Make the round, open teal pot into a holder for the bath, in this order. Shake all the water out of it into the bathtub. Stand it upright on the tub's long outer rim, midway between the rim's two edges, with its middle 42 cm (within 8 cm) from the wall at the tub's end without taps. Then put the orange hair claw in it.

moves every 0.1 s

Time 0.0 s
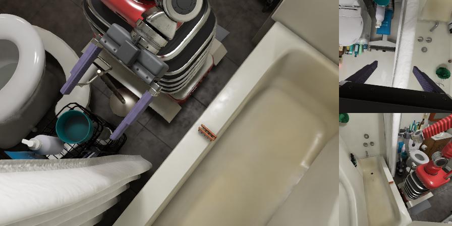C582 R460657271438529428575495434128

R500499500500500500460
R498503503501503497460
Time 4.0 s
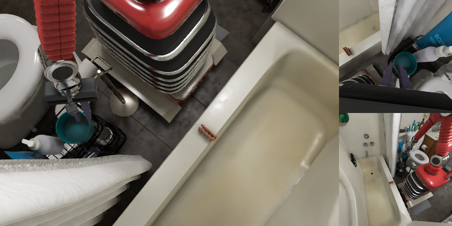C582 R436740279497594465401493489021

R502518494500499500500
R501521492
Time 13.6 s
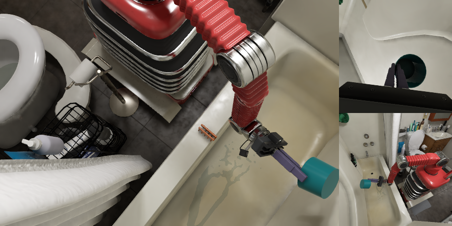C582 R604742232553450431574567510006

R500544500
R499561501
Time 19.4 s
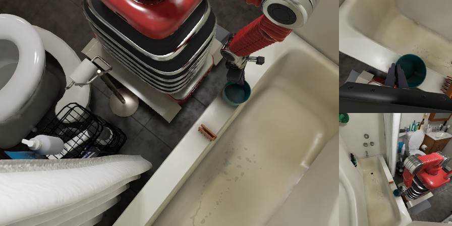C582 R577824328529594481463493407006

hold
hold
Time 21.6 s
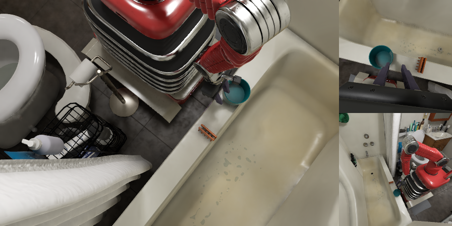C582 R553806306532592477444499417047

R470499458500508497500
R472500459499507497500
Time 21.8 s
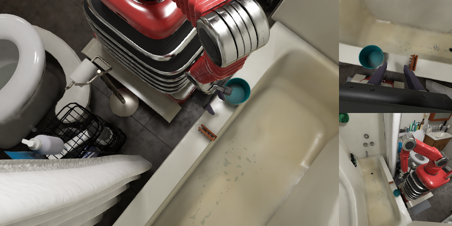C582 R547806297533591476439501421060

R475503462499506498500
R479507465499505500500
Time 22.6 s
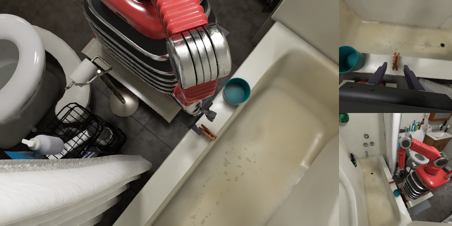C582 R536812279531591472433500426060

hold
hold
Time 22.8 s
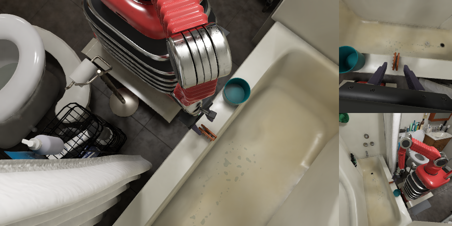C582 R536812279531591472433500426060

R503507496500500501496
R506515492
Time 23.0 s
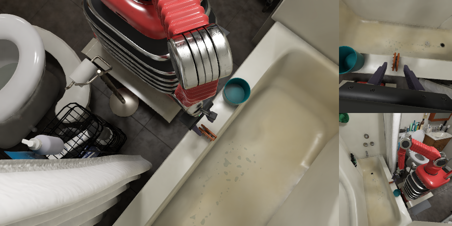C582 R537814278531591472433499426060

R508522490
R509524490501500500500
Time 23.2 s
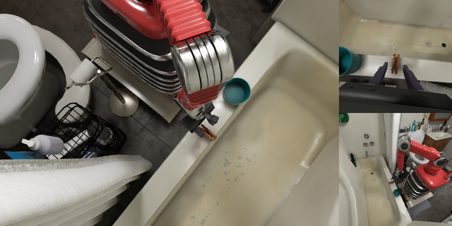C582 R539820276530591472433500426056

R508523491
R507520493
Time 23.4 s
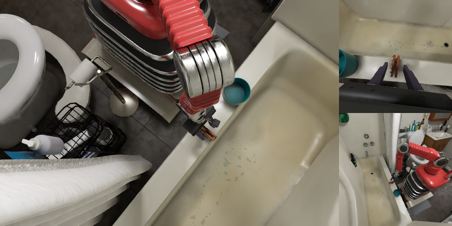C582 R541825274530591473433500426056

R506516495
R504512497
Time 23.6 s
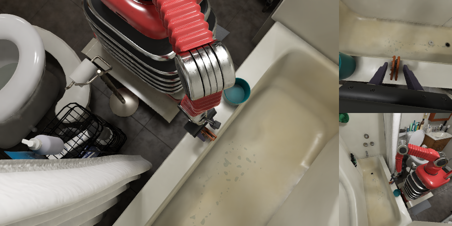C582 R542828273531591473433500426056

R502506498
hold
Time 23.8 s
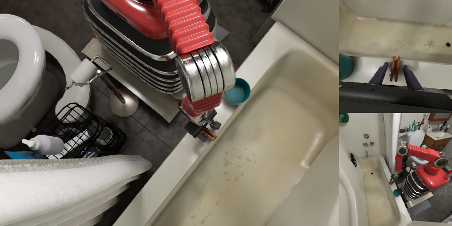C582 R542829273530591473433500426056

hold
R500498500499500500460
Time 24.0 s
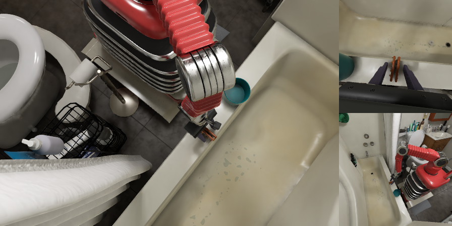C582 R542829273530591473433500426056

R500498500499500500460
R500499500500500500460
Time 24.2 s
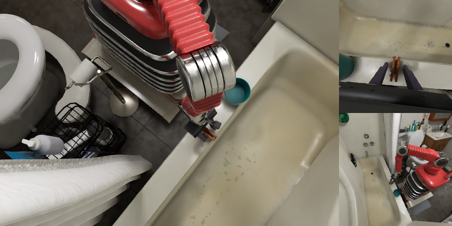C582 R542829273530591472433500426050

R500499500500500500460
R500499500500500500460
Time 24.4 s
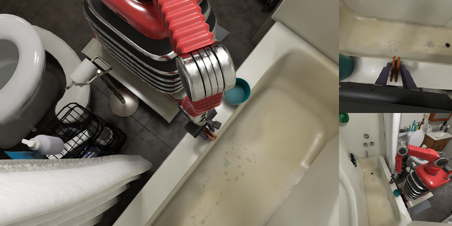C582 R542829273530591472433500426033

R500499500500500500463
hold
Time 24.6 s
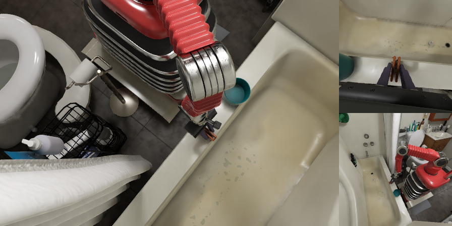C582 R542829273530591472433500426031

hold
R500496500
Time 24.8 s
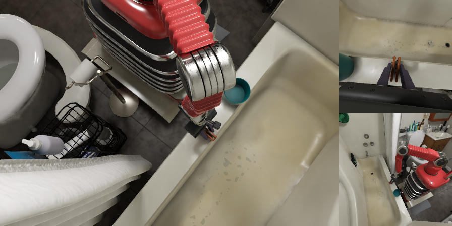C582 R542829273530591472433500426031

R500486500
R500473500500500501500
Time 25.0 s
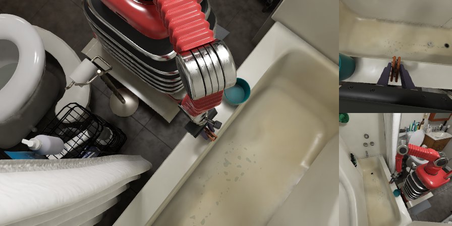C582 R542826273530591472433499426031

R501461503
R504455507500500502500
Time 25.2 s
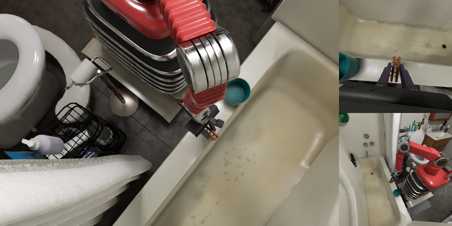C582 R543817274529591472433499426031

R511457516501500502500
R519464527502501502500
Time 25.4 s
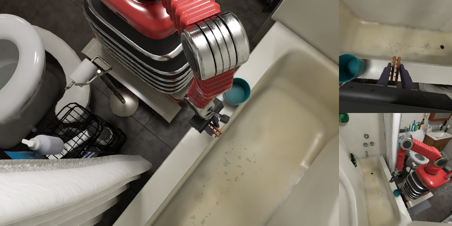C582 R546808278528592473433498426031

R525477537504502503500
R528489542505503503500
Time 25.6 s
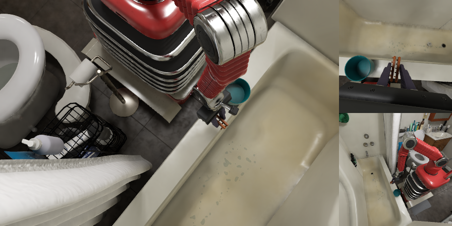C582 R551804286525593475431499427031

R529497544505504503500
R529500544504503503500
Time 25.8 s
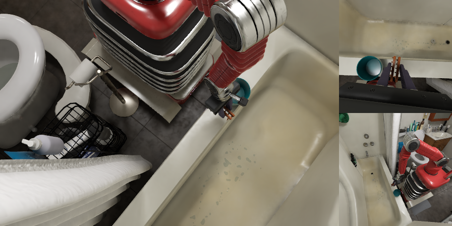C582 R558804295522595477429499430031

R528502542504501503500
R526502539503500503500
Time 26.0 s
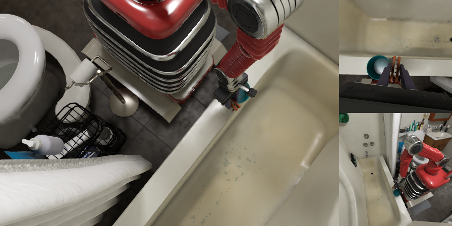C582 R564805304520596479429499430031

R522501534503498502500
R519500529502497501500
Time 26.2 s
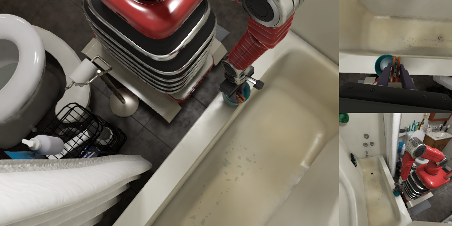C582 R568805311519596481430499429031

R515500522501496500500
R511500516501496500500
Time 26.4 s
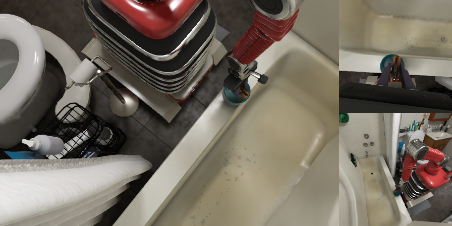C582 R571805315519596481432499427031

R506499509
hold
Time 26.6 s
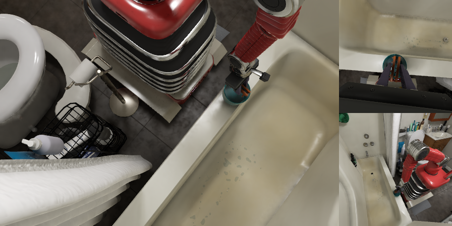C582 R572805317519597482433500426031

hold
R500499500
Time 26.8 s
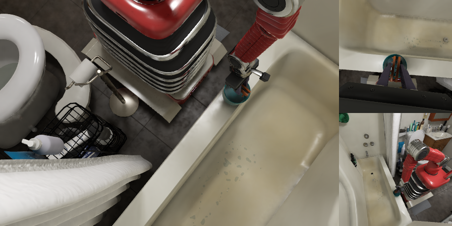C582 R572805317519597483433500426031

R500500500
R501506500
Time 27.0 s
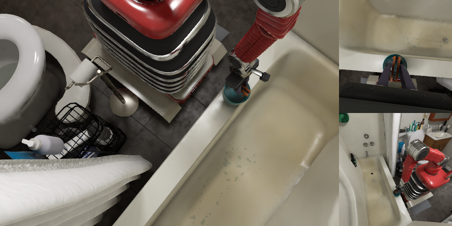C582 R572806317519597483433500426031

R502512500
R501520500
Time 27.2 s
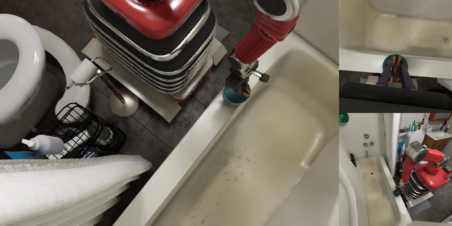C582 R573809316519597483433500426031

R500525501
R500526501
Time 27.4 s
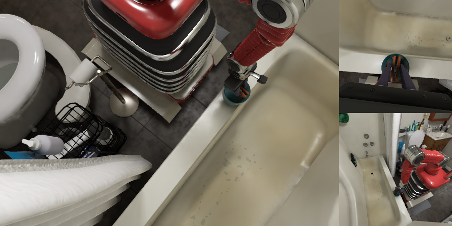C582 R573815317519597483433500426031

R500525500
R500522500
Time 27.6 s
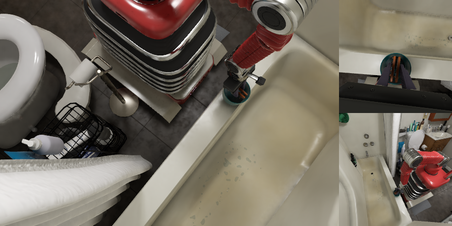C582 R573821317519597483433500426031

R500518500
R500514500
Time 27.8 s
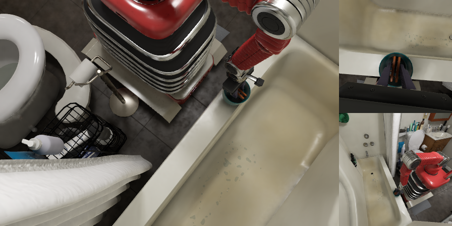C582 R573825317519597483433500426031

R499510500
R500505500
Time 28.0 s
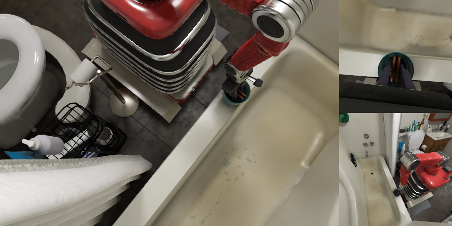C582 R573827317519597482433500426031

hold
hold
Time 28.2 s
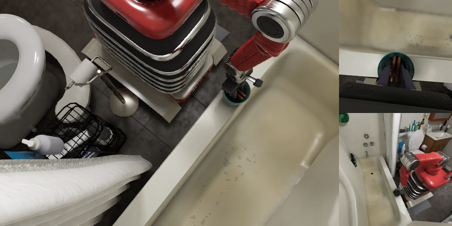C582 R573827317519597482433500426031

hold
R500498500500500500517
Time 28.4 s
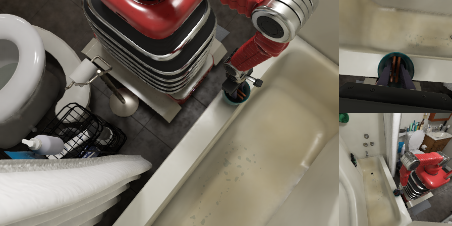C582 R573827317519597482433500426031

hold
hold
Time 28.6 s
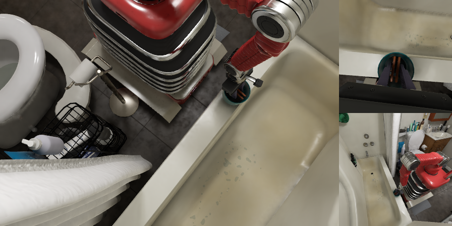C582 R573827317519597482433500426033

hold
hold
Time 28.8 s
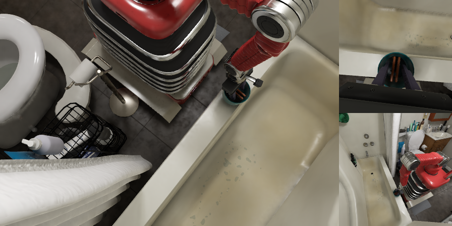C582 R573827317519597482433500426048

hold
R499493500
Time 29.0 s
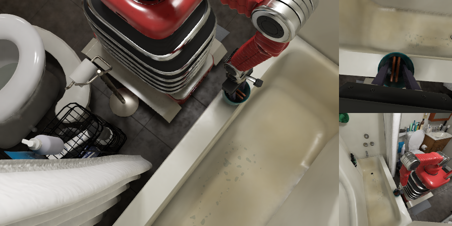C582 R573827317519597482433500426048

R499482500
R499470501
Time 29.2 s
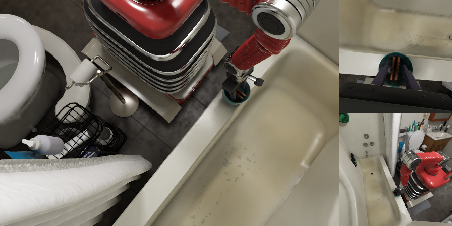C582 R573822317519597482433500426048

R499461502
R497456503500500500528
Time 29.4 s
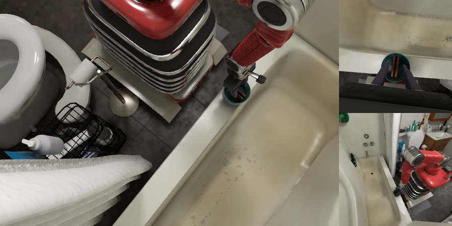C582 R572814317519596482433500426048

R495455505
R493458506
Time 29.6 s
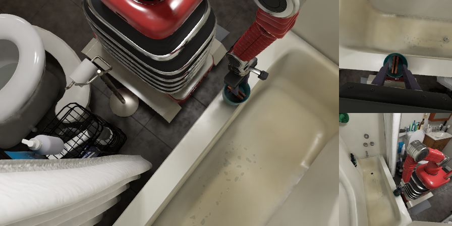C582 R571804318519596482433500426048

R493464506
R494470505
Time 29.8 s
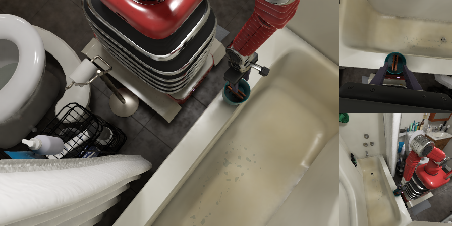C582 R569797320519597482433500426057

R495475505
R497483503
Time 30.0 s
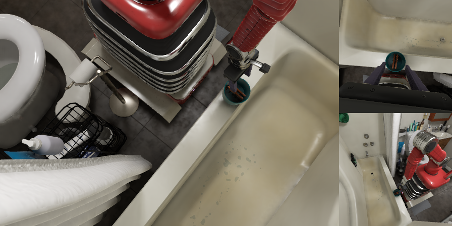C582 R569792321519596482433500426075

R498492501
hold
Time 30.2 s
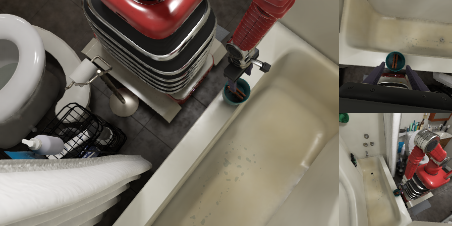C582 R568791321519597482433500426076

hold
hold
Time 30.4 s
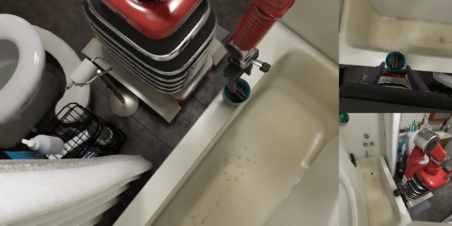C582 R568792321519597482433500426076

hold
hold
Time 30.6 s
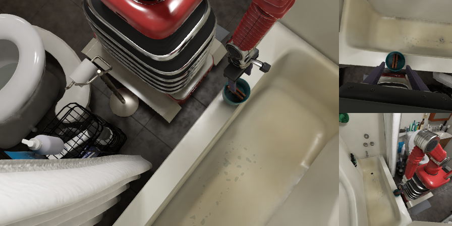C582 R568792321519597483433500426076

hold
hold
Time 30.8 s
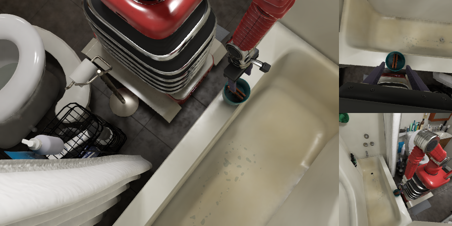C582 R568792321519597483433500426076

hold
hold
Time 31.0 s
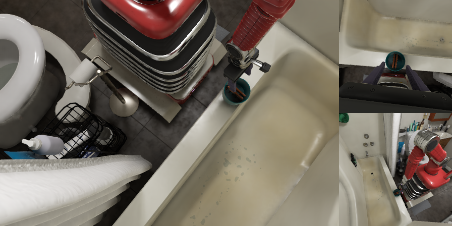C582 R568792321519597482433500426076

hold
hold
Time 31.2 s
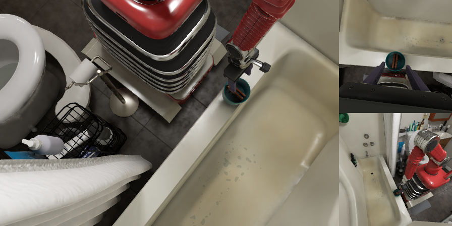C582 R568792321519597482433500426076

hold
hold
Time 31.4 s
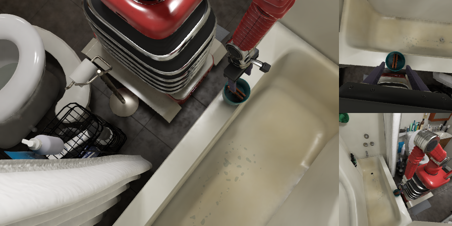C582 R568792321519597482433500426076

hold
hold
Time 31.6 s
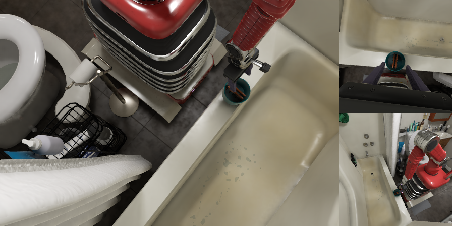C582 R568792321519597482433500426076

done
